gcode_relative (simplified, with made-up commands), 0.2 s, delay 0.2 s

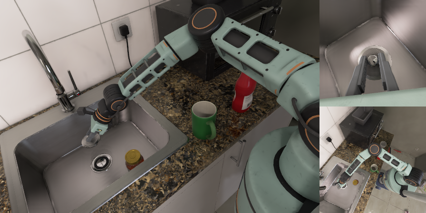R 668 336 179, 32 60 -73, 88 -47 0, 21. Camera 48 394 801, 60 -41 -68, -65 -75 -11

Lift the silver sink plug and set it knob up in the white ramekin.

G91 G1 X-14.7 Y-28.5 Z32.4 A0.1 B0.2 C-4.5 S0.2
